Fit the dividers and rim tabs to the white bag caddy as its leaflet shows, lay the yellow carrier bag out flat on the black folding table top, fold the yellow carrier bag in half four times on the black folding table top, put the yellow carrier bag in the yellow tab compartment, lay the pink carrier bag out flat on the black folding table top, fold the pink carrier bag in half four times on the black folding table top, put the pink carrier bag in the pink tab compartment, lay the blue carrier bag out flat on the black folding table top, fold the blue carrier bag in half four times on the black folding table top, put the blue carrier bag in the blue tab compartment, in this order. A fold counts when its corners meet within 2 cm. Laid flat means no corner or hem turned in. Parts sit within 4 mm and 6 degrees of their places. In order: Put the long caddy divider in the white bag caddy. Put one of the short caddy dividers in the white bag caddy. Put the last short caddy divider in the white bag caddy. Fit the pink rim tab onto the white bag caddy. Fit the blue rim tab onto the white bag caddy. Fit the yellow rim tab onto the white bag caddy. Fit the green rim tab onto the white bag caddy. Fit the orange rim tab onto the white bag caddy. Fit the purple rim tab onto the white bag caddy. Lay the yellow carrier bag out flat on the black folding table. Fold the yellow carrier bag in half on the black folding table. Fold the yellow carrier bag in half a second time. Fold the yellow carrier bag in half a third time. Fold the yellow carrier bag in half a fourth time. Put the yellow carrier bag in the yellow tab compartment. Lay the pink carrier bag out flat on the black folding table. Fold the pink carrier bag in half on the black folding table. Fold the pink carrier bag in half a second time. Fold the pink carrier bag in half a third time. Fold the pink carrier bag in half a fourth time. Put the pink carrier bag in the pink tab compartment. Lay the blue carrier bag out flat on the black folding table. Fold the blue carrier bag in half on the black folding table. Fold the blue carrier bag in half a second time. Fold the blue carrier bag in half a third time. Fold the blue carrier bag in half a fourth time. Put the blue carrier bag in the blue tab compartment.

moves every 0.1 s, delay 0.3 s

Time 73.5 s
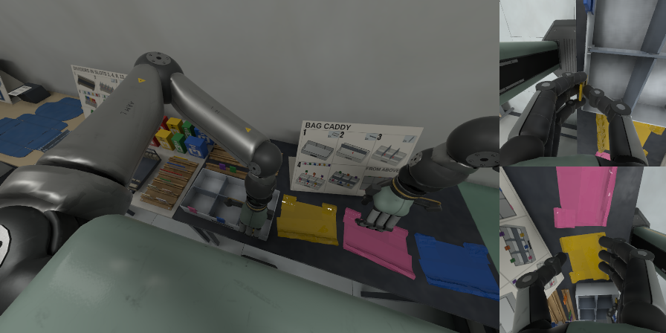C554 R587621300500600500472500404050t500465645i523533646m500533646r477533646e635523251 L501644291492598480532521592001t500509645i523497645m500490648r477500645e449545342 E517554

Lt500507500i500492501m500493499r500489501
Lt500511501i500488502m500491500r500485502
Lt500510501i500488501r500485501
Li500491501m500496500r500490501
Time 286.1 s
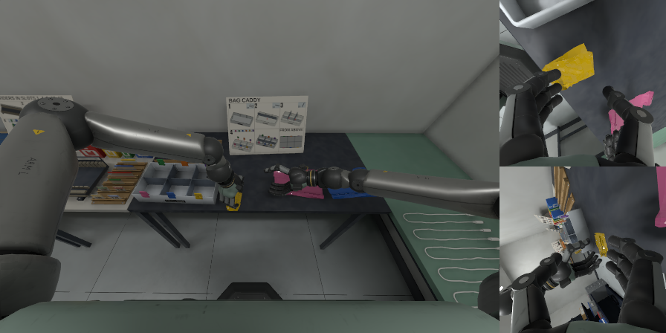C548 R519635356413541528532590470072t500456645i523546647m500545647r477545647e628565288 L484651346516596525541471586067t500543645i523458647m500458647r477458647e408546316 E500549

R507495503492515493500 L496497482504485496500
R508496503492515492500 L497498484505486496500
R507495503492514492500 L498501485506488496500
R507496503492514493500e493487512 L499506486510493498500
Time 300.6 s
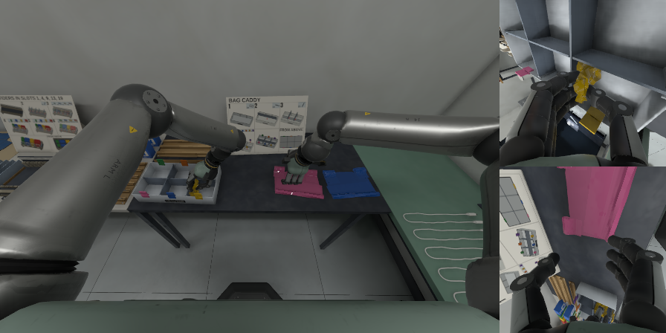C548 R537630364488590542502542409074t500453645i523546647m500546647r477545647e611544307 L440650354444582485583556498002t500510645i523489647m500491647r477490647e447541322 E500549

L505502498500501489500
L505503499501501488500
L505502499501500489500
L502501499500500493500
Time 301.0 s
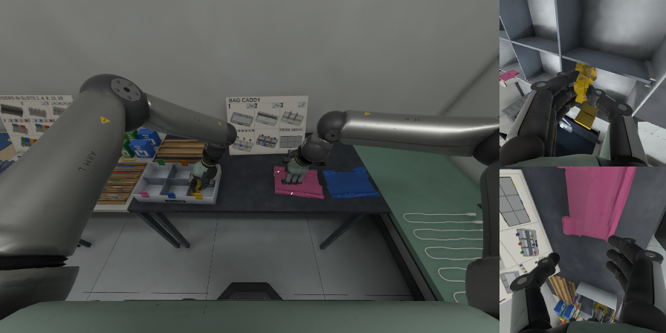C548 R537630364488590542502542409074t500453645i523546647m500546647r477545647e611544307 L442650354458589485590543499002t500511645i523489647m500491647r477490647e437537322 E500549

hold
L500499499
hold
hold
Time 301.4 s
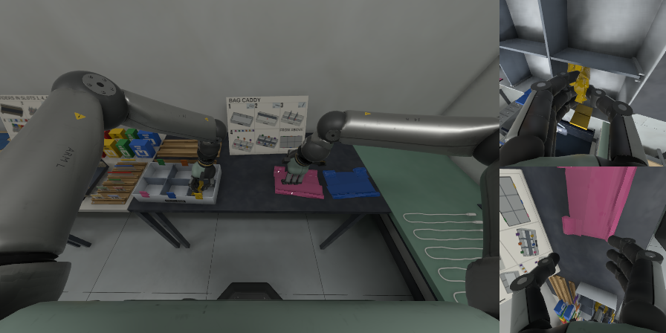C548 R537630364488590542502542409074t500453645i523546647m500546647r477545647e611544307 L444652354469594486595531498002t500510645i523489647m500491647r477490647e429536321 E500549

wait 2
L499500499500500498500t500502500m500498500r500499500e493506500
L500500499501500495500t500506500i500497500m500493500r500496500e484508499
L500501498501500494500t500511500i500493500m500489500r500492500
L500501498501500494500t500512500i500490500m500488500r500490500e482505497
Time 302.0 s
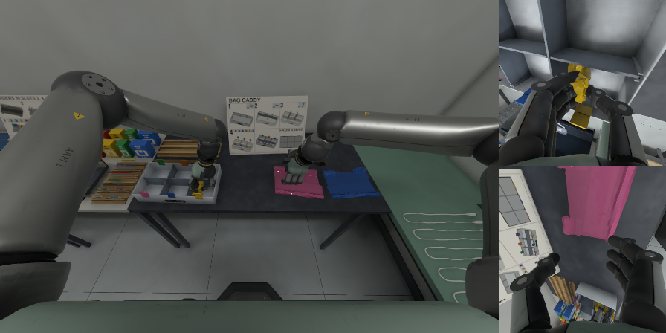C548 R537630364488590542502542409074t500453645i523546647m500546647r477545647e611544307 L444651354469594486595531498002t500510645i523489647m500491647r477490647e428536320 E500549

L501500499501500494500t500508500m500492500
L501500499501500493500m500496500
L502500499501500493500
L503499498501500493500e484506496
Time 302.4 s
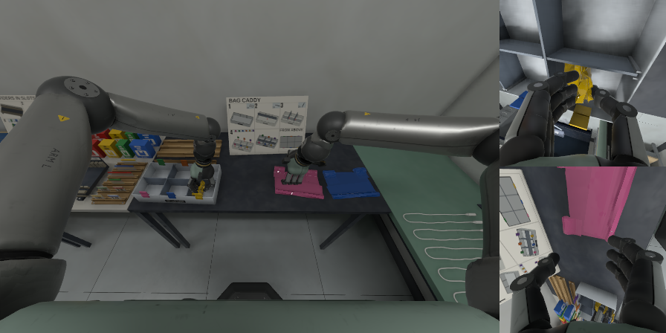C548 R537630364488590542502542409074t500453645i523546647m500546647r477545647e611544307 L445652354477597488597523499018t500518645i523484647m500483647r477484647e420538319 E500549

L504497498
L502495498501500498500e492505498
L503493499
L503491499501500499500
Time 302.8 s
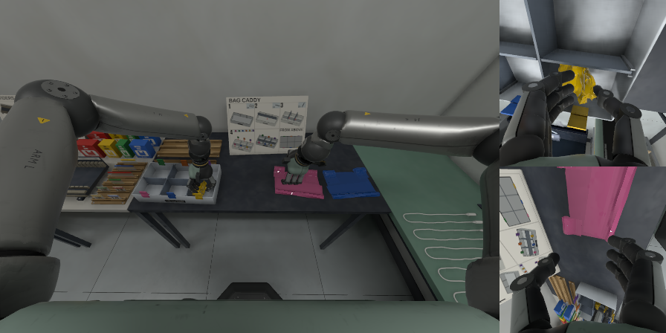C548 R537630364488590542502542409074t500453645i523546647m500546647r477545647e611544307 L446652354485598489599514499026t500522645i523479647m500479647r477479647e413539317 E500549

L504489499502501498500
L504488498503501498500
L505486498503500498500
L505484499503500498500
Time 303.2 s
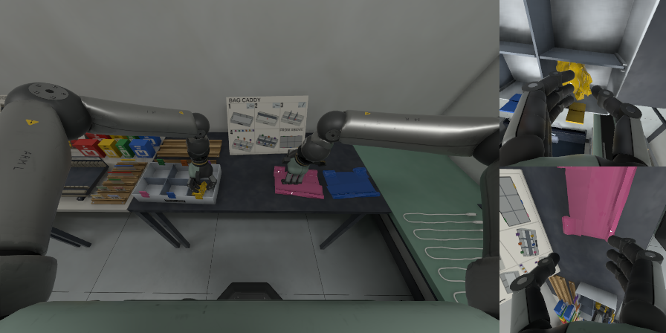C548 R537630364488590542502542409074t500453645i523546647m500546647r477545647e611544307 L448650354489599491599511499026t500523645i523479647m500479647r477479647e410539316 E500549

L503482499503500497500
L501480499502500497500
L499476498502500497500
L498472499502500497500
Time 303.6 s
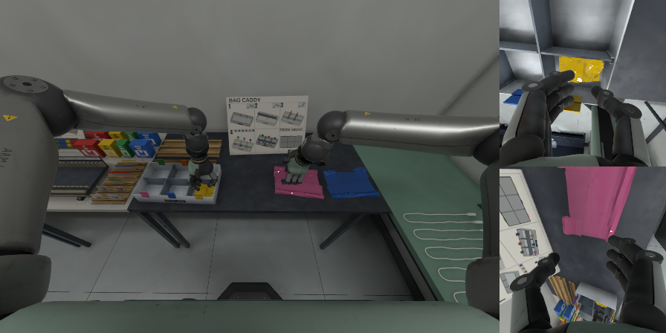C548 R537630364488590542502542409074t500453645i523546647m500546647r477545647e611544307 L450644354492600495600508498026t500523645i523479647m500479647r477479647e407535314 E500549

L497469499501500496500
L496469499501500496500
L497480499
L499493499
